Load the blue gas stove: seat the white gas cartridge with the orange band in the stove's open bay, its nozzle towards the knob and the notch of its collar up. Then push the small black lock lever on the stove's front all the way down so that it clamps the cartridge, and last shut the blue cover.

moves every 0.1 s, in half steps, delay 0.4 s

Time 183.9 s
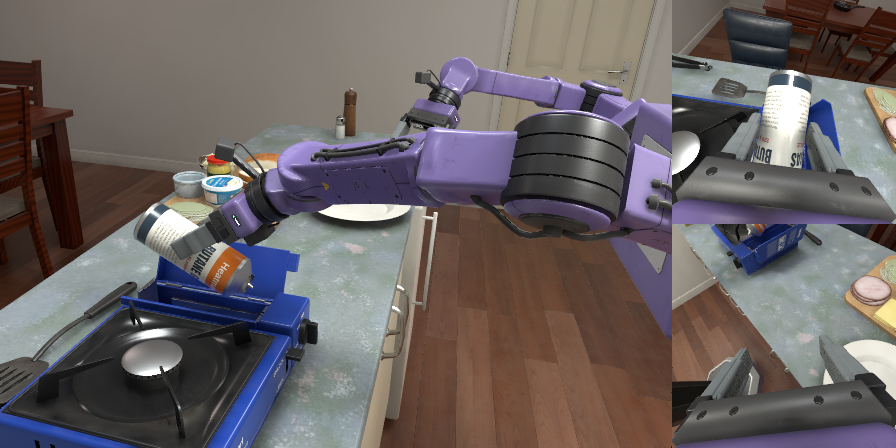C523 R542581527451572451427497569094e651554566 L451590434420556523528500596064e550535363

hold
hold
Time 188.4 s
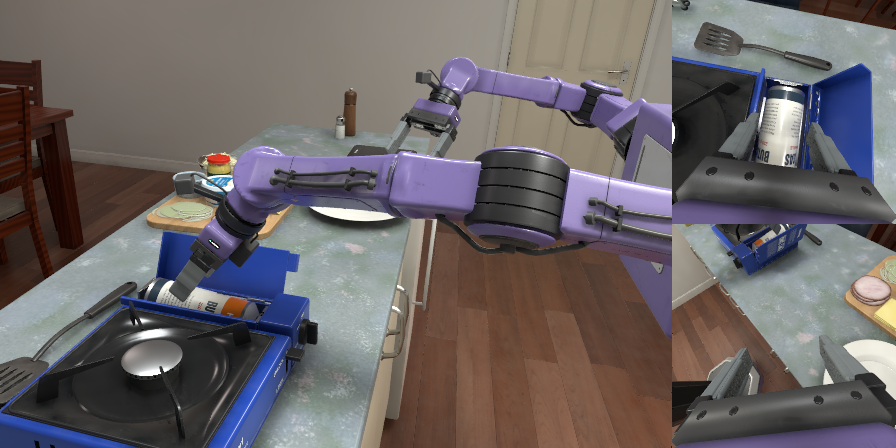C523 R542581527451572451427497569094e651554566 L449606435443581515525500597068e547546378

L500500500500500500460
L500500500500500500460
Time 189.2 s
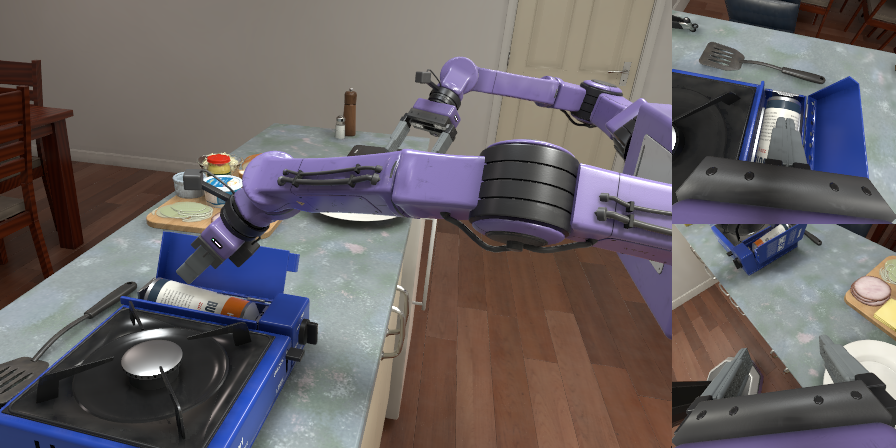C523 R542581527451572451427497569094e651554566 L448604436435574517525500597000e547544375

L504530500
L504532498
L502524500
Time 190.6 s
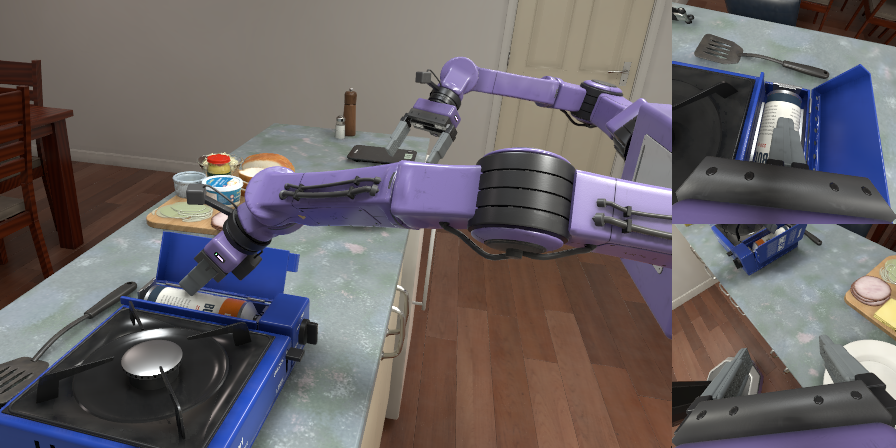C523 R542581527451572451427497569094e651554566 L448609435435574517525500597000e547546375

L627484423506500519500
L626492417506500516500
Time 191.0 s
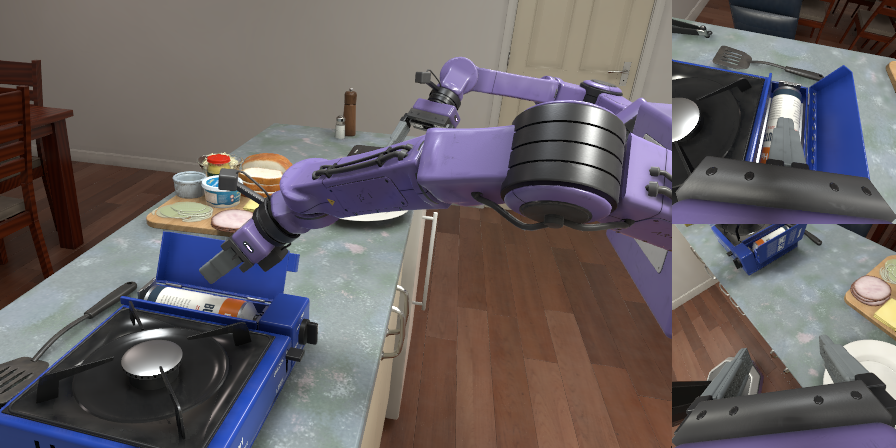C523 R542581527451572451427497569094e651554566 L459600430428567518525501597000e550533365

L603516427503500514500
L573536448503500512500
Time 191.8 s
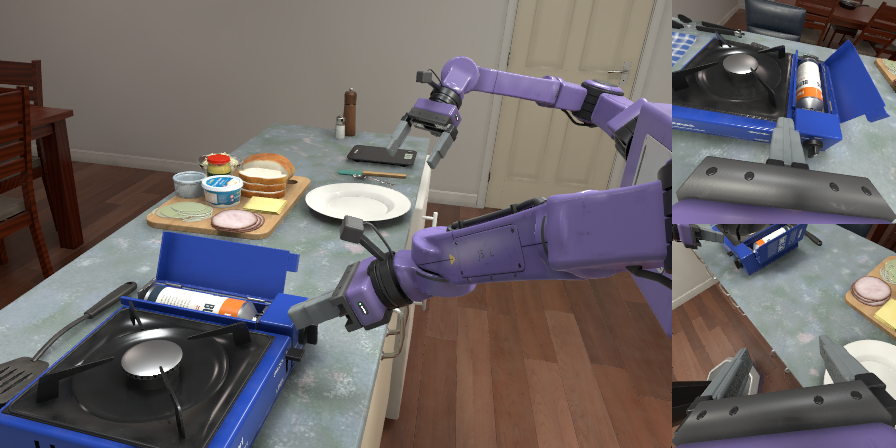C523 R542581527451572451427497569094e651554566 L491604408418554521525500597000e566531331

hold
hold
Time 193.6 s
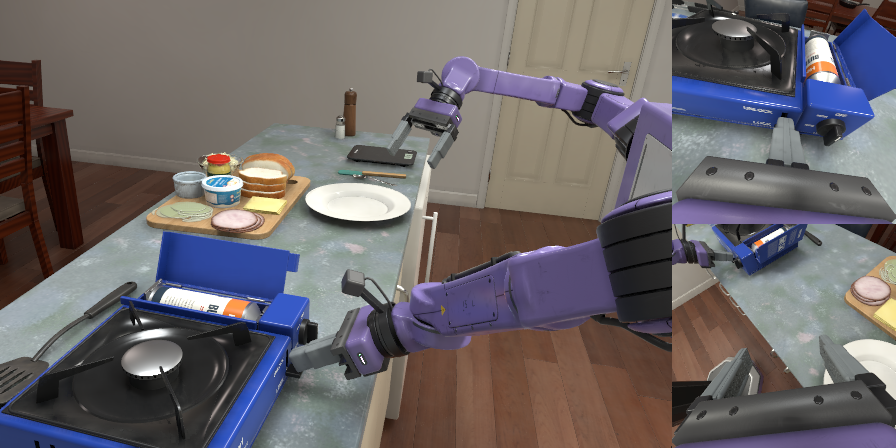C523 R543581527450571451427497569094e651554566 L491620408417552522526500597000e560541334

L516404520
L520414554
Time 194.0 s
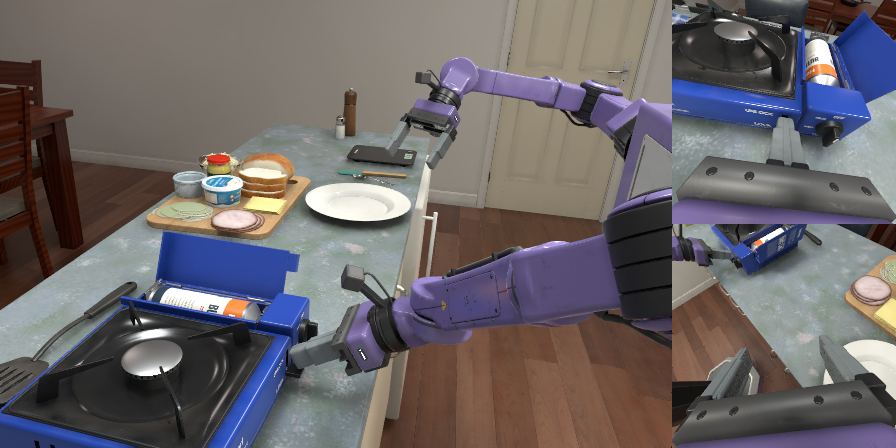C523 R542581527451572451427497569094e651554566 L492617407418553521525500597000e561539333

L516470631
L518478639499500494500
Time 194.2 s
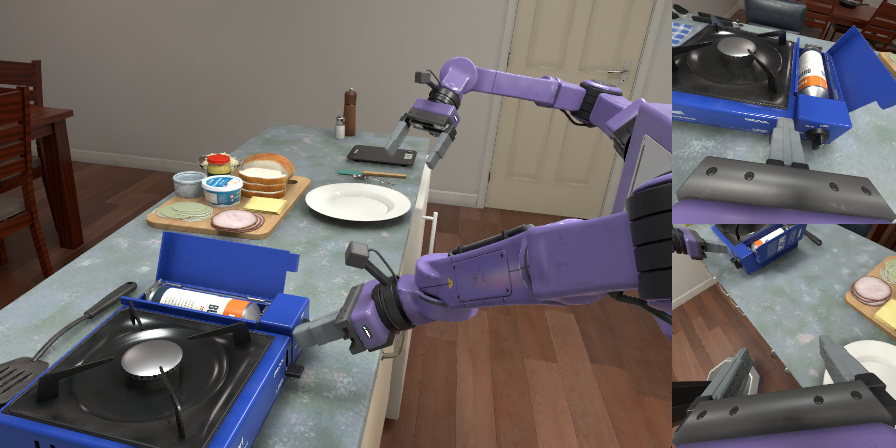C523 R542581527451572451427497569094e651554566 L493611408418553521525500597000e563535332

L518478639
L516480639500500496500e475484627
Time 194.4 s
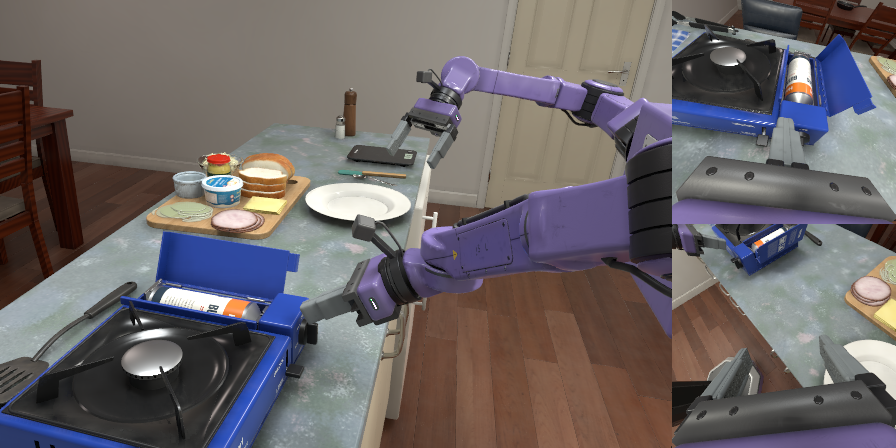C523 R542580527451572451427497569094e651554566 L495604416418553521525500597000e562531335

L506482634500500496500
L482488614
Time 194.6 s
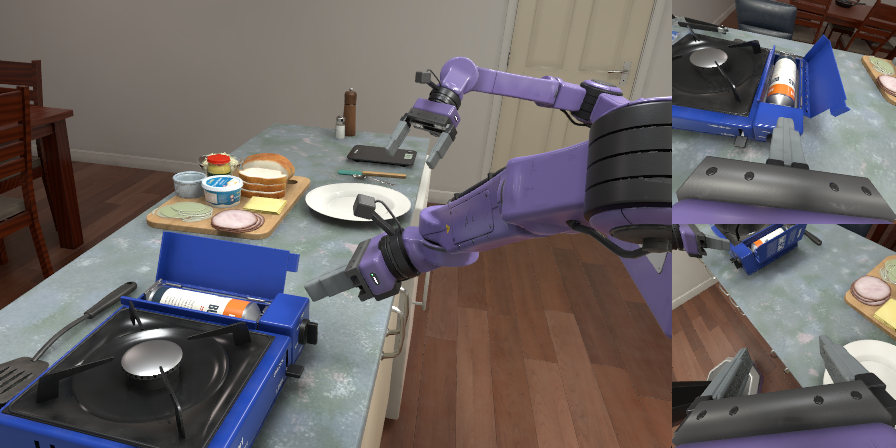C523 R542581527451572451427497569094e651554566 L496602427419555521525500597000e559528344

L453496589
L426502560
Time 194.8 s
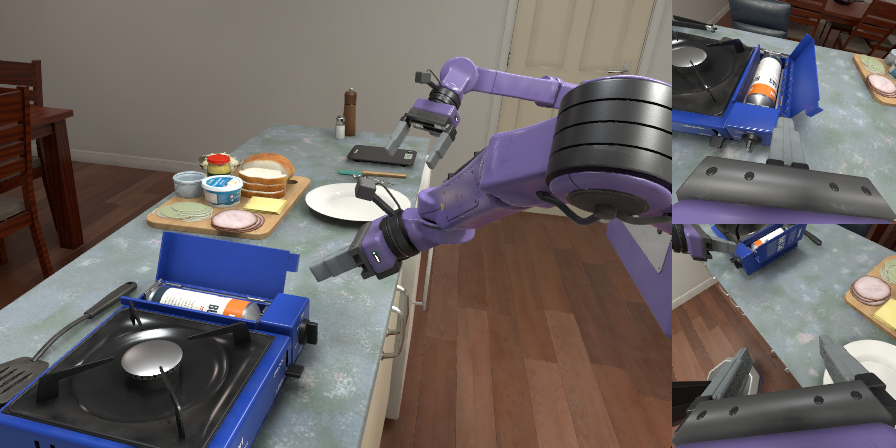C523 R542581527451572451427497569094e651554566 L497600439420556521525500597000e556526354

L411506537
L412508521
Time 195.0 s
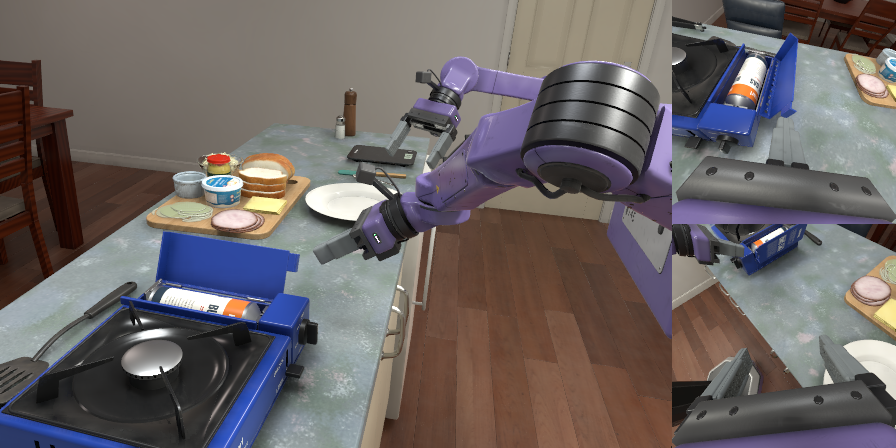C523 R542581527451572451427497569094e651554566 L498599450420557520525500597000e554525364

L421508512
L444504506
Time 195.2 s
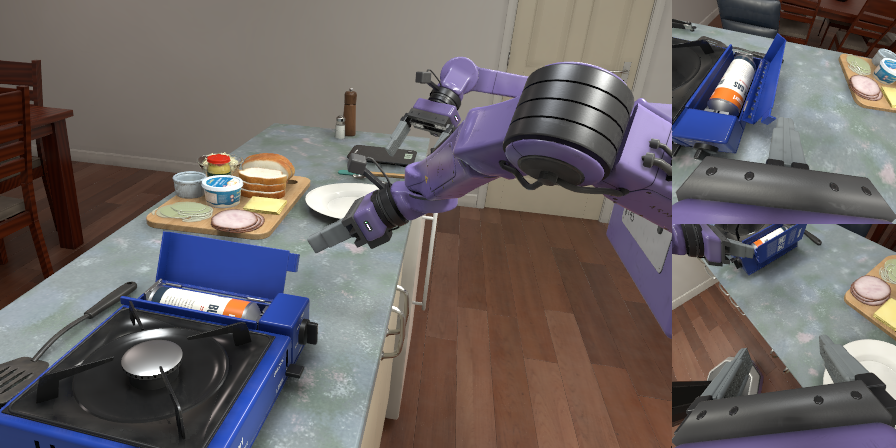C523 R542581528451572451427497569094e651554566 L494598457421557520525500597000e553527372

hold
L488500497
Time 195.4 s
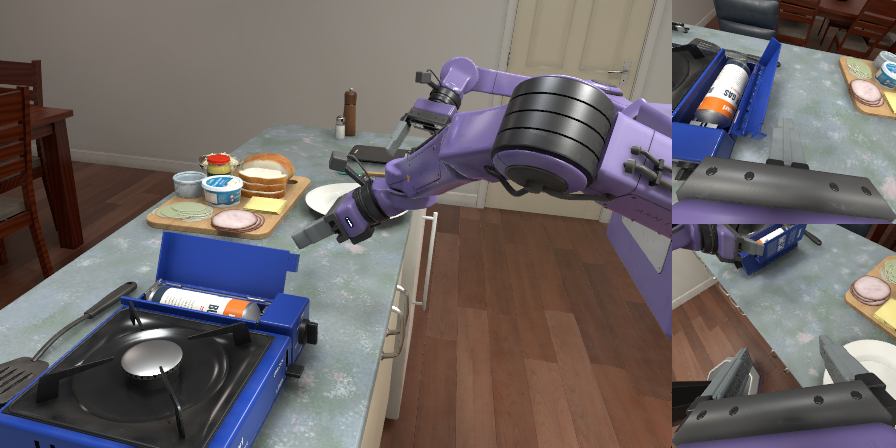C523 R542581527451572451427497569094e651554566 L486599460421557520525500597000e551530376

L496500496500500500500
hold
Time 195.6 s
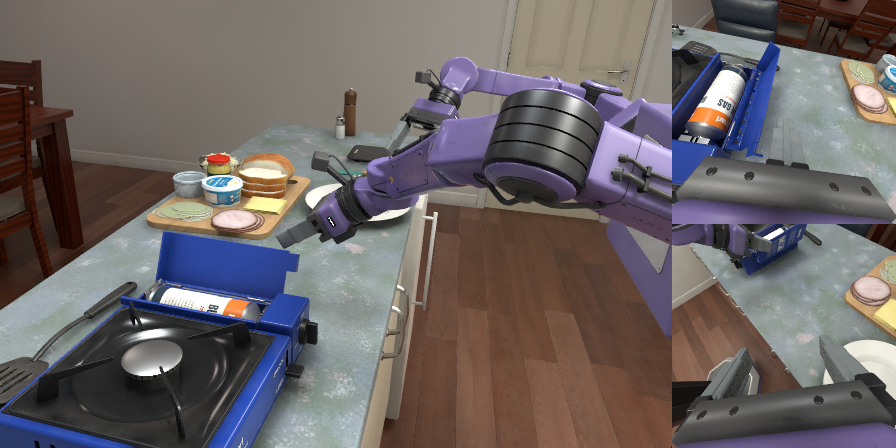C523 R542581527451572451427497569094e651554566 L480600461421557520525500597000e550533378

hold
hold
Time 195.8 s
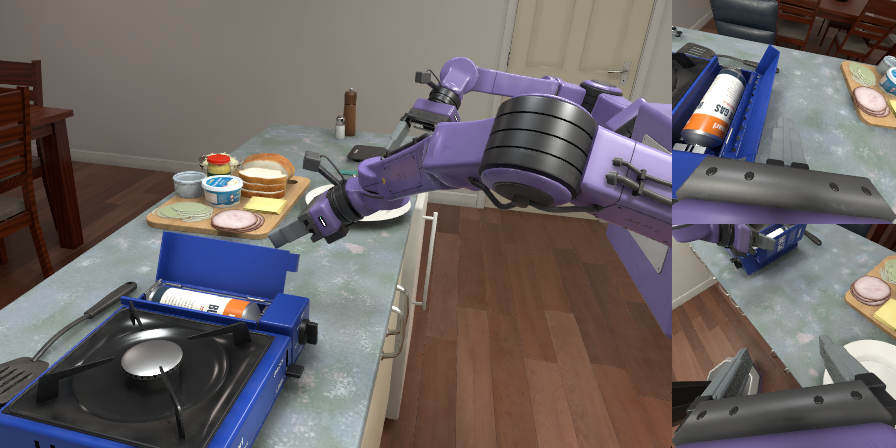C523 R542581527451572451427497569094e651554566 L478600462421557521525500597000e550534379

L496494478
L490486459
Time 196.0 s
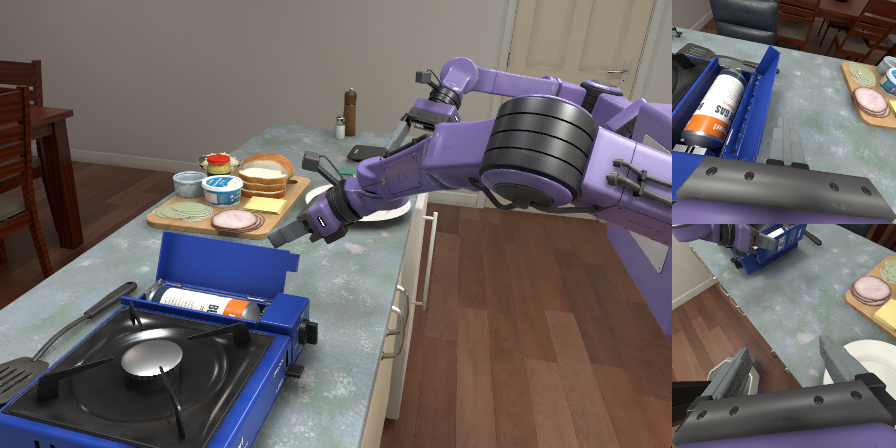C523 R542581527451572451427497569094e651554566 L478600462421557521525500597000e550535379

L486478441
L485474435
L483476431
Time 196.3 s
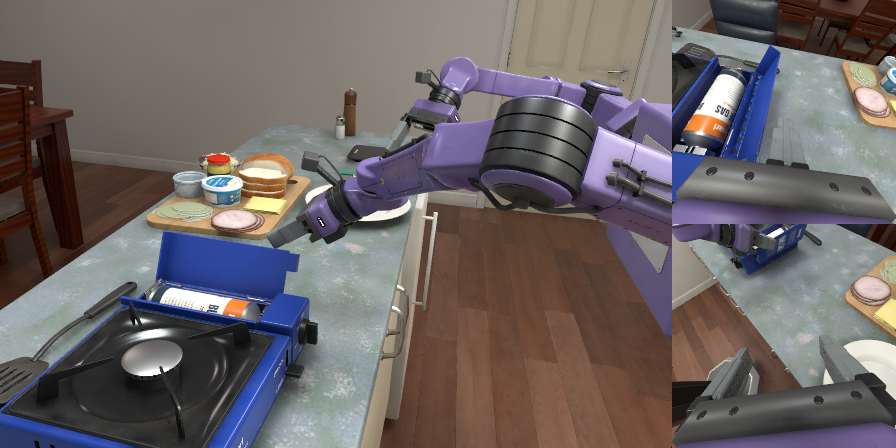C523 R542581527451572451427497569094e651554566 L478600462421557521525500597000e550535379

L481482430
L481488430
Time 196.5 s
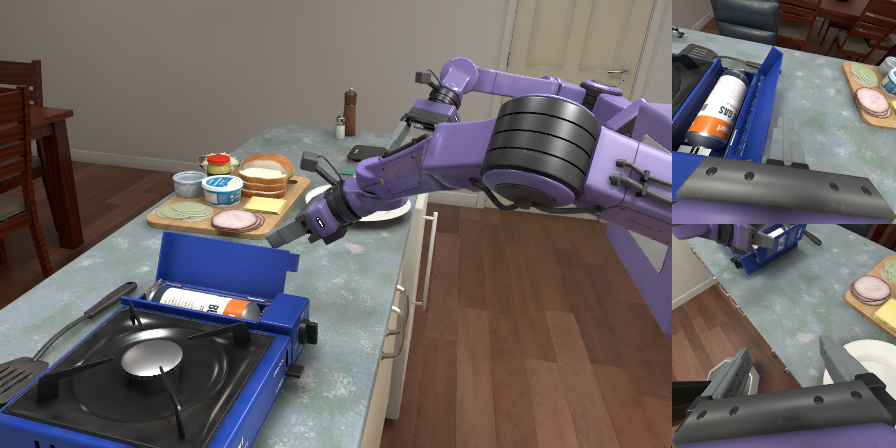C523 R542581528451572451427497569094e651554566 L477599459421557520525500597000e550534376

L481496430
L483506431
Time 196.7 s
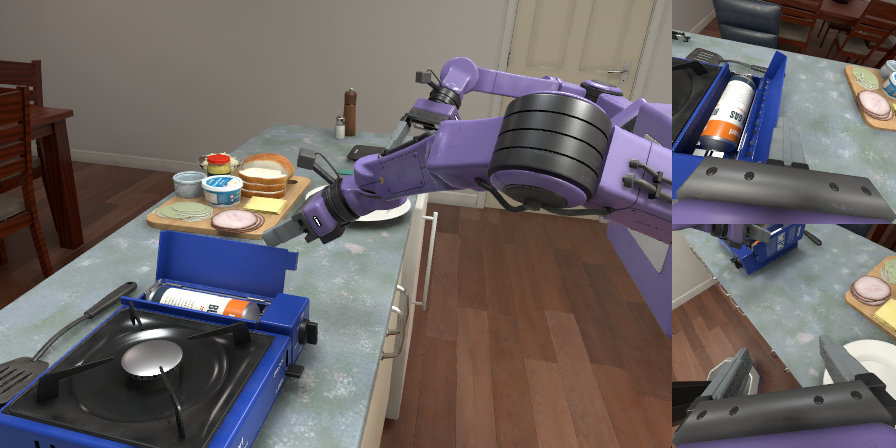C523 R542581527451572451427497569094e651554566 L476597454421557521525500597000e550533372

L483516431
L483528435
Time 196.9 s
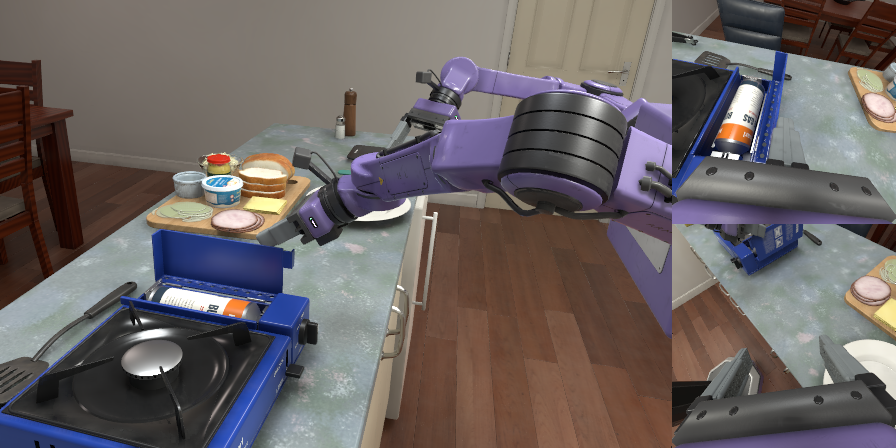C523 R542581527451572451427497569094e651554566 L475595449421557521525500597000e551532367

L484536441
L487540451
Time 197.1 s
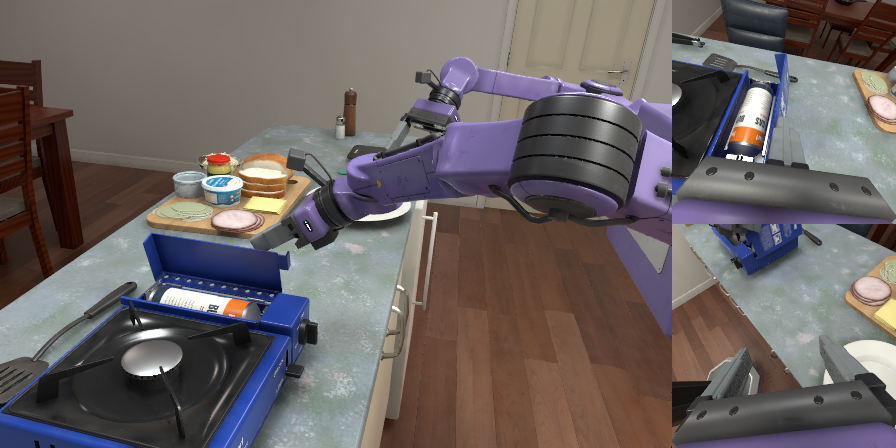C523 R542581527451572451427497569094e651554566 L473594443421557521525500597000e552531362

L490538463
L493534473
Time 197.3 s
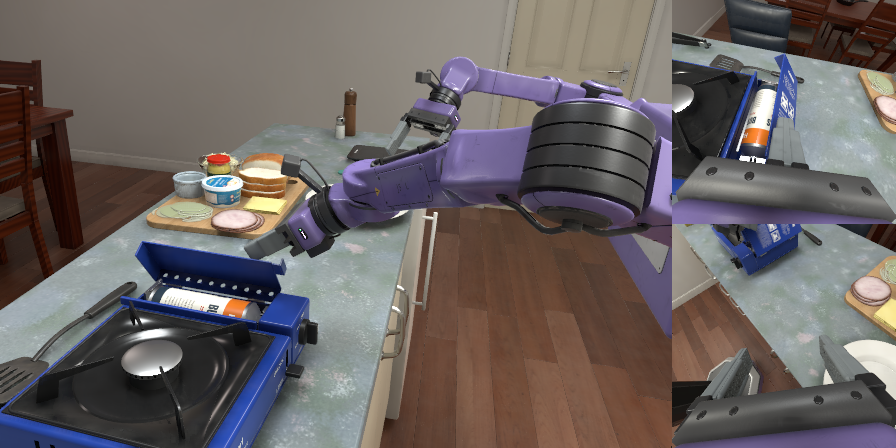C523 R542581527451572451427497569094e651554566 L472595437421557521525500597000e552532358

L496532478
L498530484
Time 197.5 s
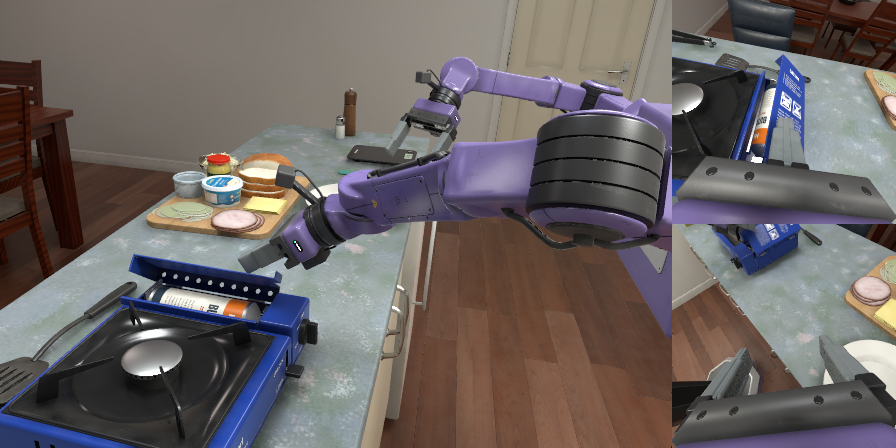C523 R542581527451572451427497569094e651554566 L470598432421557521525500597000e553533354

L499526488
L499518494
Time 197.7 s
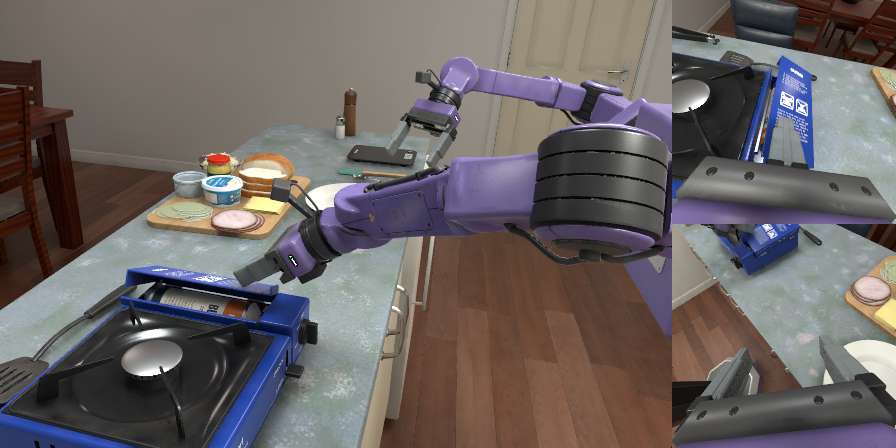C523 R542581527451572451427497569094e651554566 L469601429421557521525500597000e553535352

L500510496
hold
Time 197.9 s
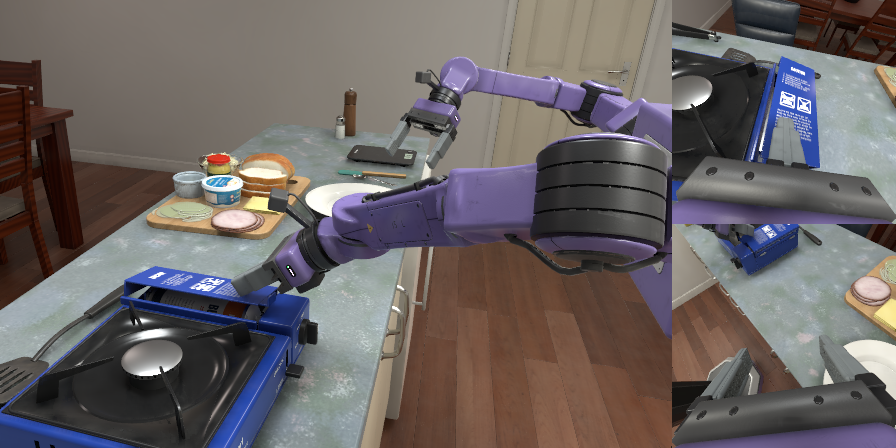C523 R542581527451572451427497569094e651554566 L469604427421557521525500597000e553537351

hold
hold
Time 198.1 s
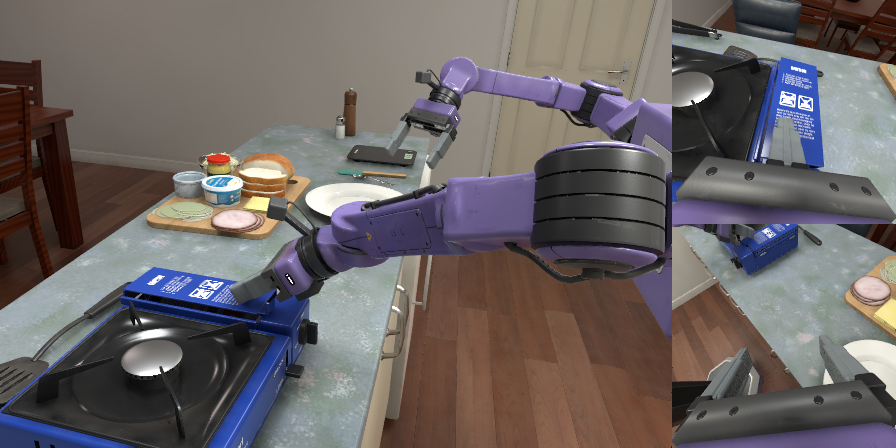C523 R542581527451572451427497569094e651554566 L469606426421557521525500597000e552538350

L504484500
L512462499500500498516
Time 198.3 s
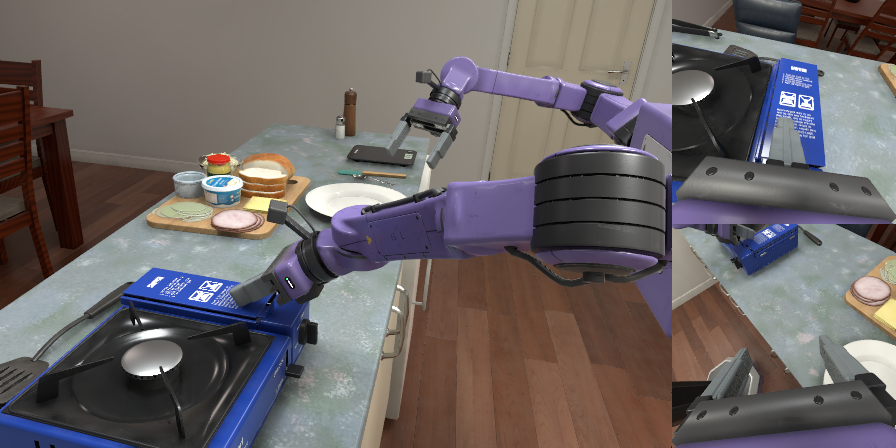C523 R542581527451572451427497569094e651554566 L469606425421557521525500597000e552538350

L528436499
L548424497500500500533
L572422495e537444466
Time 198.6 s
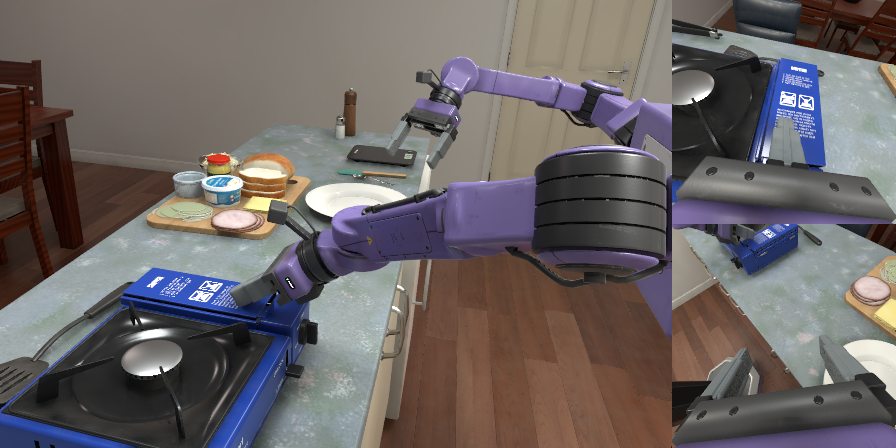C523 R542581527451572451427497569094e651554566 L469606425420557521525500597000e552538350

L586428491498500500533
L594436490
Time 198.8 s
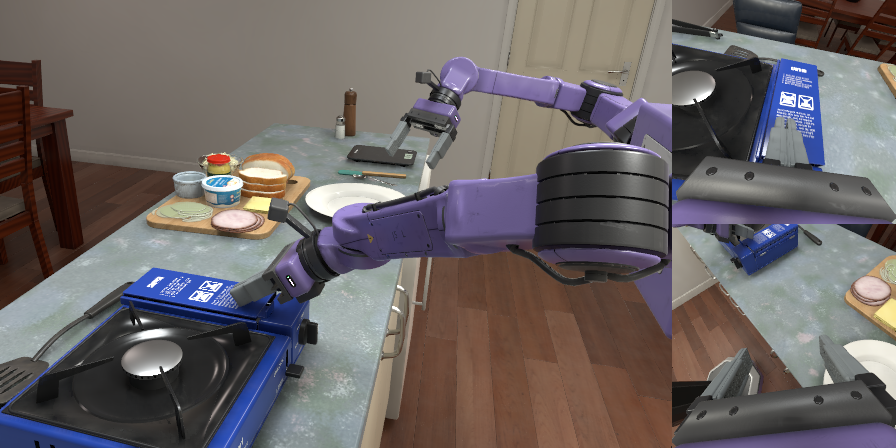C523 R542581527451572451427497569094e651554566 L469606425421557521525500597003e553537350

L592442491500500500517
L580450494
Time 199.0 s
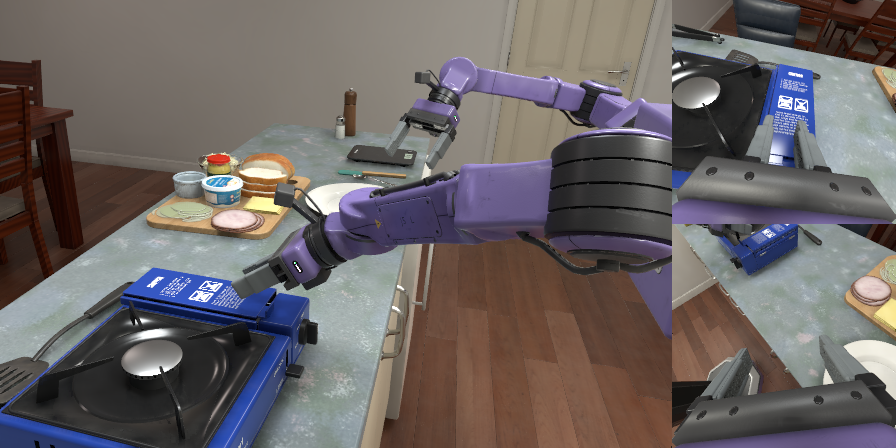C523 R542581527451572451427497569094e651554566 L472599425421557521525500597046e555533347

L564460493
L542476496
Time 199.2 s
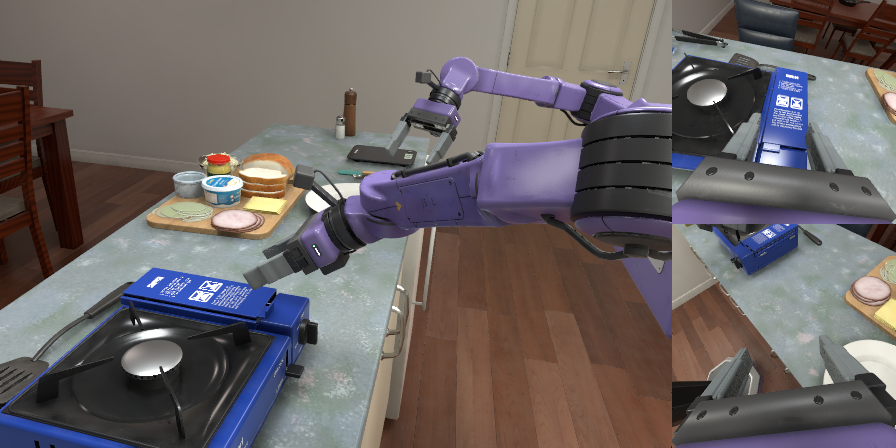C523 R542581527451572451427497569094e651554566 L479592424421557521525500597077e558529344

L522488498
hold
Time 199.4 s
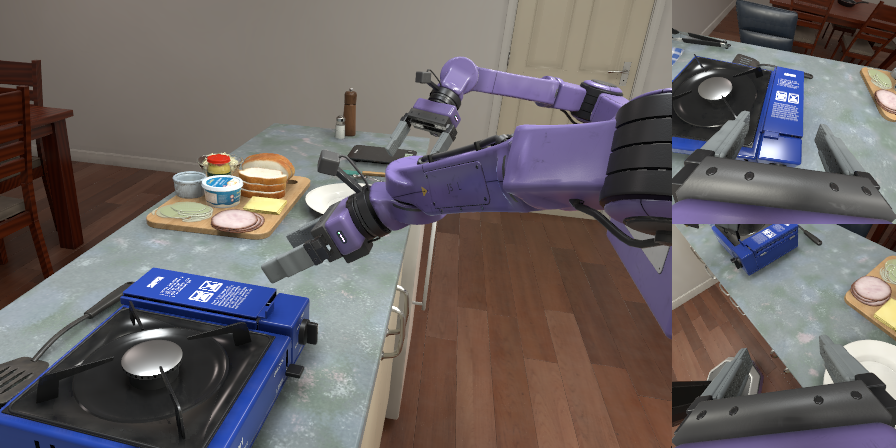C523 R542581527451572451427497569094e651554566 L486588424421557521525500597094e562525341

hold
hold
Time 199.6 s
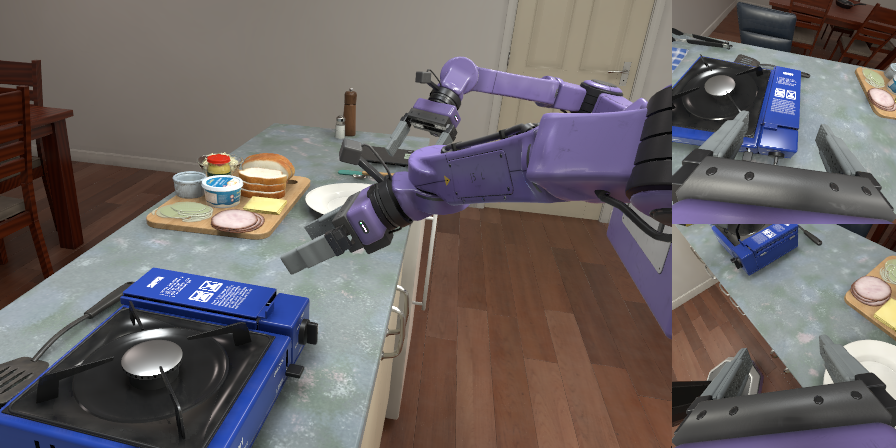C523 R542581527451572451427497569094e651554566 L492584423420557521525500597094e564523338

hold
hold
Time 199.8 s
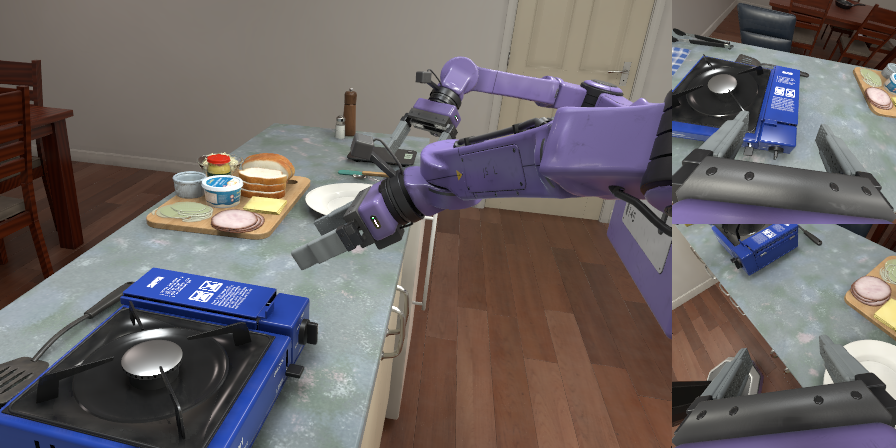C523 R542581527451572451427497569094e651554566 L495582423421557521525500597094e566522337

hold
hold
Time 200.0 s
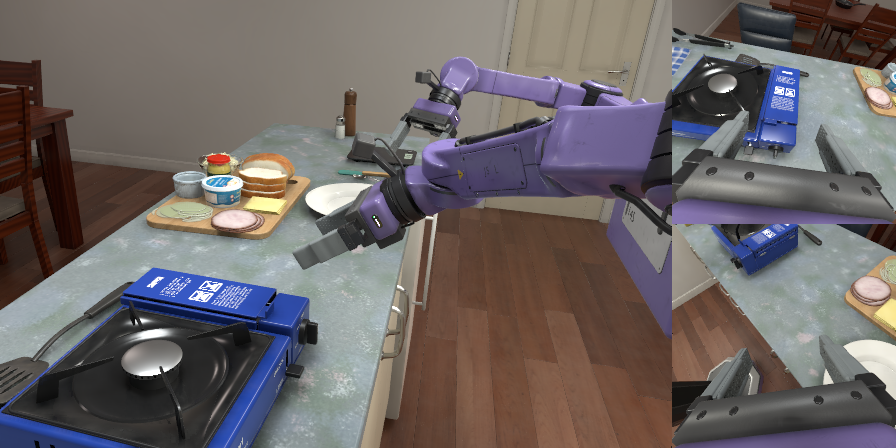C523 R542581527451572451427497569094e651554566 L495582423421557521525500597094e566522337

hold
hold
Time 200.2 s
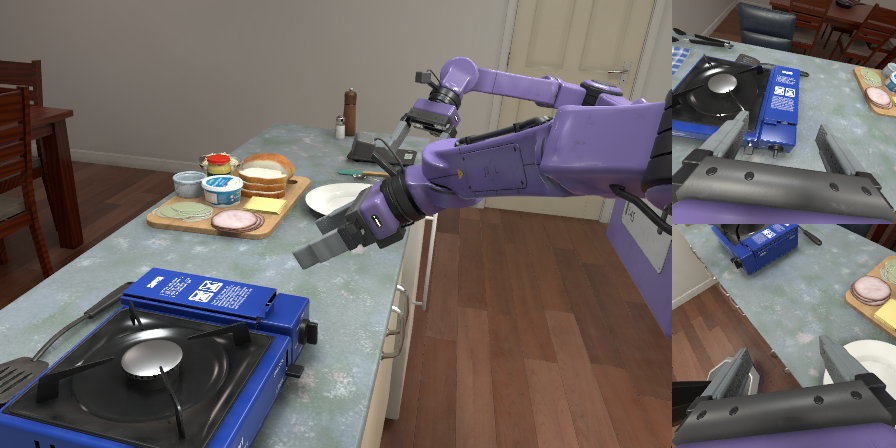C523 R542581527451572451427497569094e651554566 L495582423421557521525500597094e566522337

hold
hold
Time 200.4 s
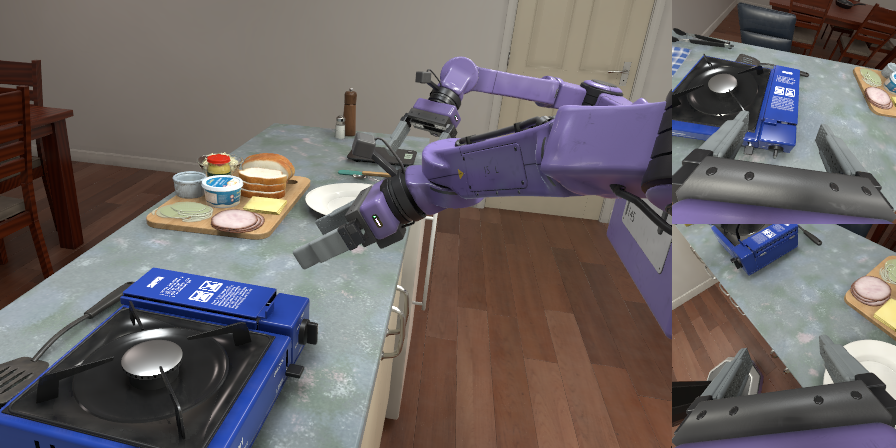C523 R542581527451572451427497569094e651554566 L495582423421557521525500597094e566522337

hold
hold
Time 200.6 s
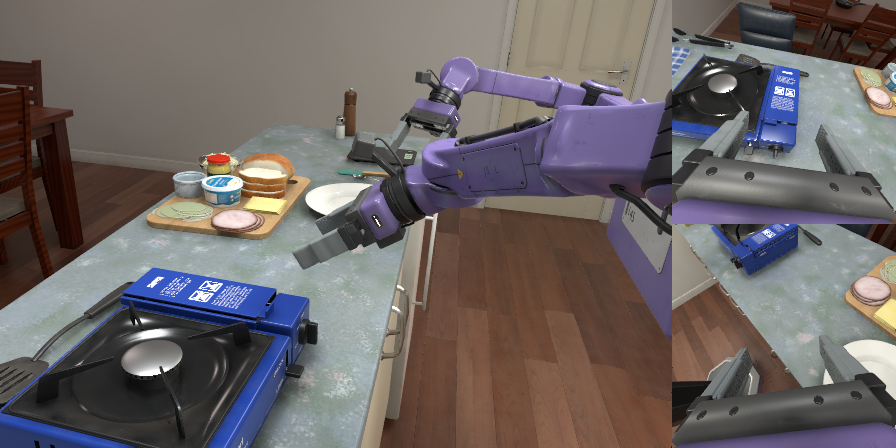C523 R542581527451572451427497569094e651554566 L495582423421557521525500597094e566522337

done
